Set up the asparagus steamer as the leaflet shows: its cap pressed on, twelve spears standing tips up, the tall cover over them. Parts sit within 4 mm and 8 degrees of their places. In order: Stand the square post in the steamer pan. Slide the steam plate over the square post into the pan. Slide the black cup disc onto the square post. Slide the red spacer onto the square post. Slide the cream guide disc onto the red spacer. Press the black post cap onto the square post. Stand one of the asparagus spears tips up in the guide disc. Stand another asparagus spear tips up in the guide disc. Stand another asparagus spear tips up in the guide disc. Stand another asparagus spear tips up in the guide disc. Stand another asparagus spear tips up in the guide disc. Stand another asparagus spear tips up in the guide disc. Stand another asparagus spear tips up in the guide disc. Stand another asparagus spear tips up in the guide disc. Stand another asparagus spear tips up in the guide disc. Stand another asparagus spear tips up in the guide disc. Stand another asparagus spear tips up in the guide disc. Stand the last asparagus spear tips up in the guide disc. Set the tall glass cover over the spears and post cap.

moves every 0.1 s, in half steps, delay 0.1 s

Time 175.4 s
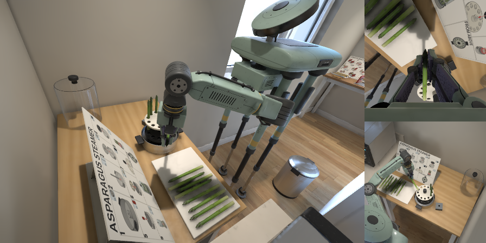C536 R499599359494599514400494495010e588564368

R482442520537412501500e508498502
R481444522538414500500e508506497
R479446521542416495500e503516493
R482446520545420492500e503516493
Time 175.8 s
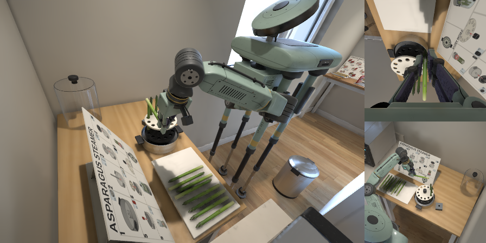C536 R495587363478593529423502436010e590562369

R481446522549422489500e500522491
R480446524552422487500e501526489
R479446526559424483500e500524491
R481448527560428479500e500524491
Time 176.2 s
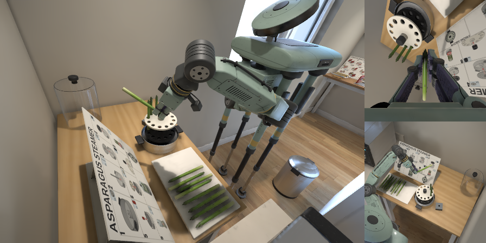C536 R491575368463583543471533410010e590566367

R481448527561432477500e500526491
R480450528565436475500e498530490
R482450529570438473500e499536488
R482454529571444471500e499538488
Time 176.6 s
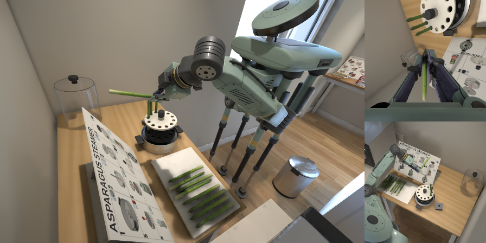C536 R487564374451568555522571433010e590571365

R481456531574448468500e501540489
R482460534575452466500e494544489
R484464535577456463500e496554489
R484470535581460462500e494560489
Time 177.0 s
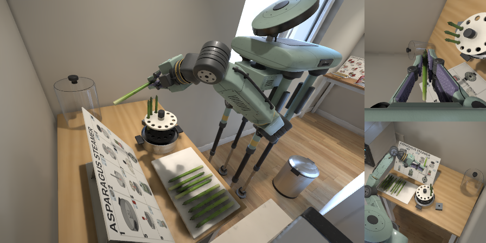C536 R483554380440548564556582491010e589579363

R485482537585466460500e496572489
R490498537585472460500e506578492
R490524535585476458500e514592493
R496546529579482462500e522600499
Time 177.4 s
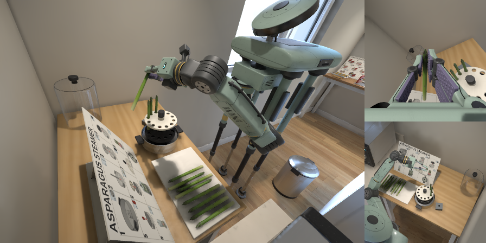C536 R480551388434526570571550549010e589592361

R497570521566490467500e529596504
R500582513548494476500e533580509
R501574507526498486500
R501558503511500494500
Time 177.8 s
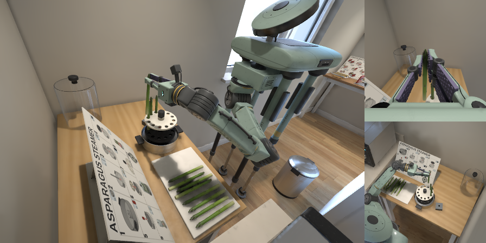C536 R479563393431507572572503569010e594611361

R500532500
hold
hold
R500500500
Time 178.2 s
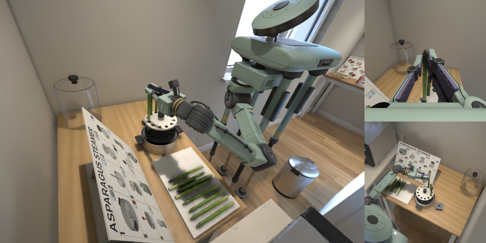C536 R479571393431505572572498569010e596618363

R500502500
R501514498499500497500
R500528496497500497500
R500544496
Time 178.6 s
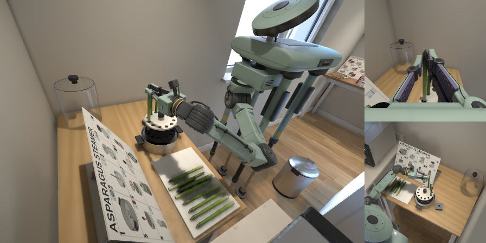C536 R479572393431506572572498569010e597618363

R501558498
R500564500
R501560498e512536512
R500550500e511528509
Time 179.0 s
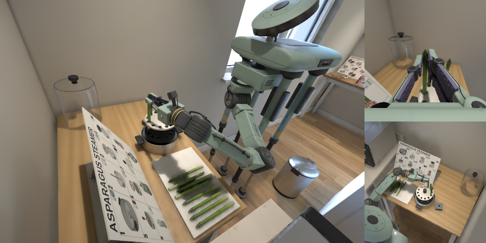C536 R479583393431507572572498570010e598625365

R500538500e507522508
R500522500e505512504
hold
hold
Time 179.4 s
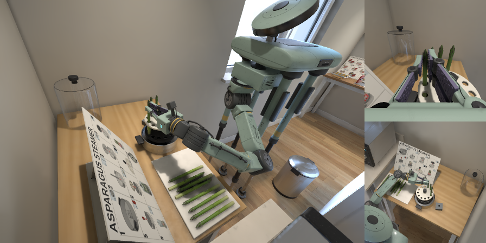C536 R479592392431507572572498570010e600630366

hold
hold
R500500500500500500508
hold
hold
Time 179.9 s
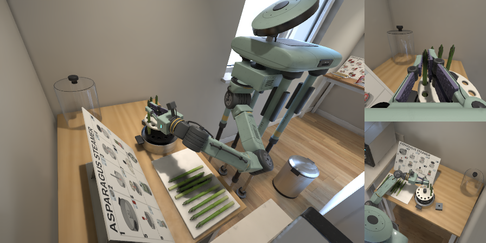C536 R479592393431507572572498569011e600630366

hold
R503500497
R514500484
R526500468496500498500
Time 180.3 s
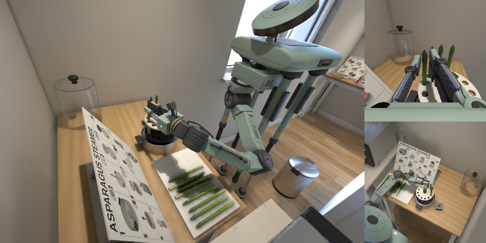C536 R480592392431507572572498569018e600630366

R528508453486500487500
R525516445474500475508
R521526444462502463500e512390475
R517530448455504459500
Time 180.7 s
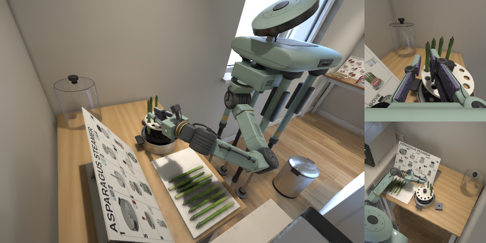C536 R485594383432520570572498570019e603623365

R516528450444512470500
R516526457434524485500
R515522463428542504500e471436496
R512520468428556518500e470458497
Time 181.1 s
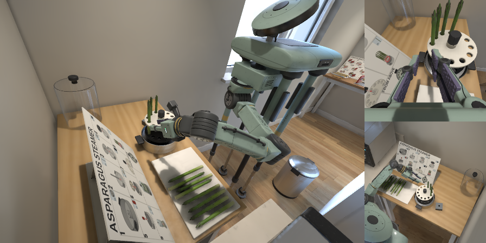C536 R489599373446559560578509562026e600602361

R511518472432568524500e468474498
R511518476434576525500e470484499
R510516478438580524500e470486499
R510516478442584522500e471488500
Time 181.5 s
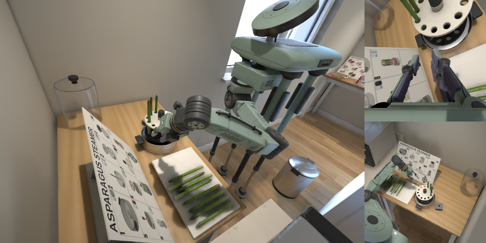C536 R492603367460579547591541508026e594595361

R510516478445588519500e473482501
R512514479451590515500e483464503
R514514480455592512500e493444506
R514514480456594509500e494436508
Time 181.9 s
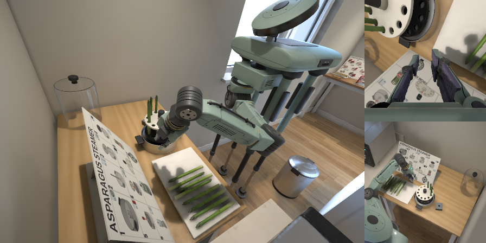C536 R494607362474590534566543438026e589591361

R514516480460598506500e493442510
R514516480464600501500e491448511
R515516478470600499500e488468508
R514514480472602498500e490466508
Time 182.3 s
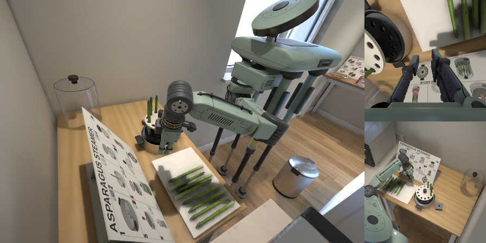C536 R497610358489597520506521402026e588579363

R514516480479602497500e490476507
R515514483484604497500e494488504
R515518481490608498500e498488504
R515516483495606497500e504496502
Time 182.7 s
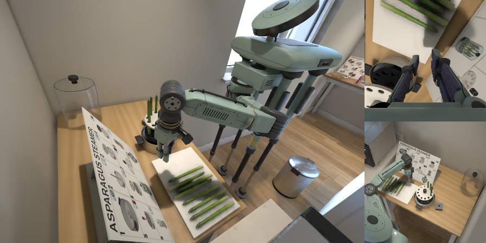C536 R500613354501600507436506423026e586575364

R515516483498608499500e503510497
R513518486502608501500e513504500
R513520486505608503500e515500500
R515520487505608503500e515514496
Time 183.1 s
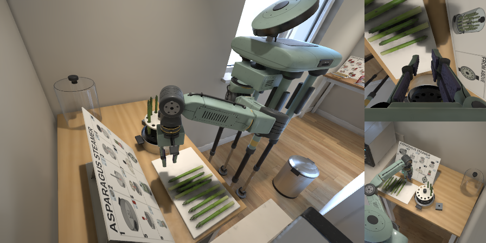C536 R503617350505600503401505491026e587575364

R516522485505608504500e515510496
R515526487505604504500e521504498
R514532489505590503500e519512498
R513538491504570502500e516526494
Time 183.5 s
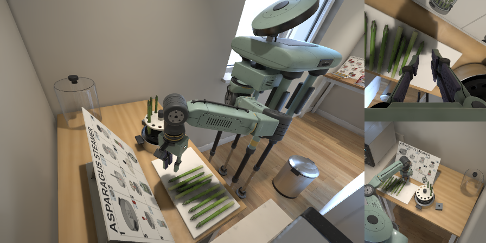C536 R506621347505600503422502563026e590576364

R507542494502538501500e511528494
R503538499502516501500e504522495
R500524500
hold
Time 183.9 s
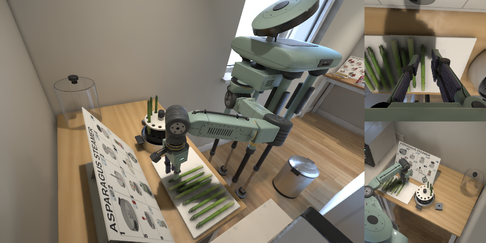C536 R508630346505600503447500585026e592581362

hold
hold
R500512500
R503522499
R503526499
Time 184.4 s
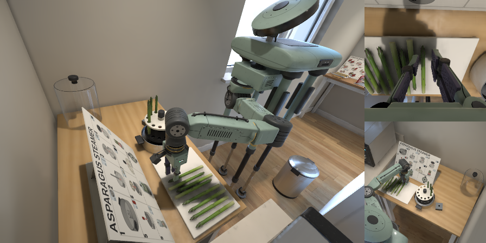C536 R508632346505600503448500585026e592582362

R500520500
R500514500
R500508500497500501482
R500504500
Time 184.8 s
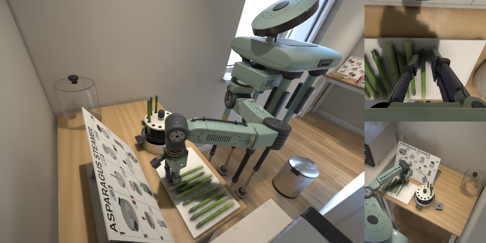C536 R508636346505600504448500585026e593585362

R500502500500500500500
hold
hold
hold
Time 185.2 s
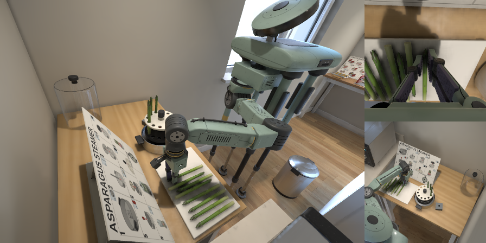C536 R508637346505600503448500585011e593585362

hold
R500500500500500500497
hold
hold
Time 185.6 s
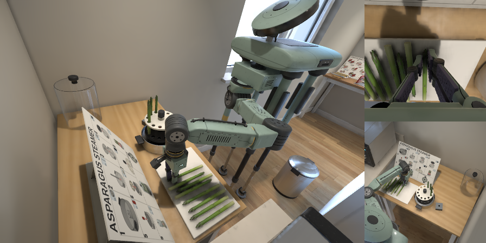C536 R508637346505600503448500585010e593585362

R500474500
R499446502500494500500e497470505
R499418506498480499500e493448510
R500406513498462499500e496442514
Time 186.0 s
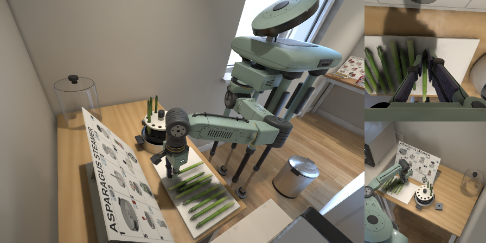C536 R508629346505600503445500583010e593582362

R501400518496442498500e492440516
R501408522497424497500e493440519
R500418524497414497500e493440521
R500428524497410497500e496442522
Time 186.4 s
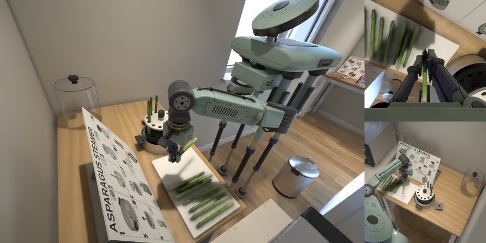C536 R508609350505600503414503550010e592570366

R498432528496406498500e497444525
R497436530498404499500e499446526
R499436530502404501500e499466517
R499438530507408503500e504480511
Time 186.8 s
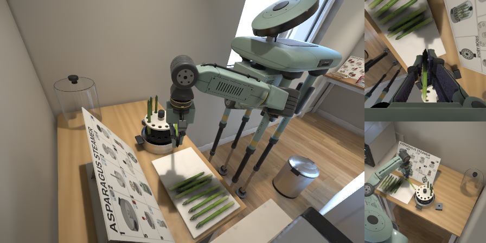C536 R508595356504600504401504484010e591558371

R496440533514406504500e505494503
R497442536517408506500e509492504
R496446538523410506500e510502498
R494446537528412506500e515508496
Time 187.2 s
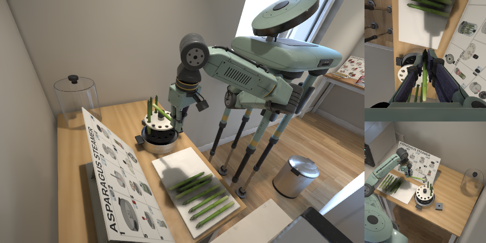C536 R507582363494599513433506426010e593555372

R494448537534412502500e514512493
R493448539539412501500e515520491
R493450539542418500500e515518491
R492452542546420497500e516522490
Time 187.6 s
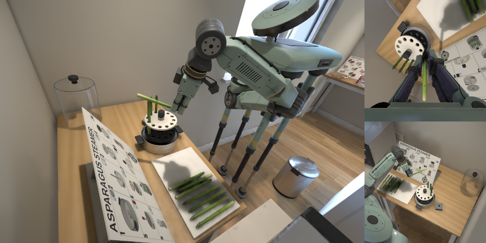C536 R506571372478593529489527404010e596557371

R491454544548422491500e513532486
R491454544552424488500e506536483
R491456544558426485500e510530487
R490458546561428482500e514532489
